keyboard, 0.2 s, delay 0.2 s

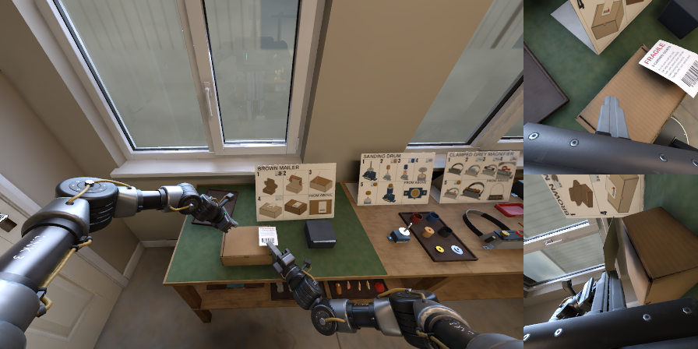R 33 697 381, -56 6 83, 0 100 -7, 0. L -117 688 471, 43 87 26, 53 0 -85, 0. Base. Camera 833, 0 65 76, 100 0 0

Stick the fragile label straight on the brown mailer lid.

R> a18 f1 x1
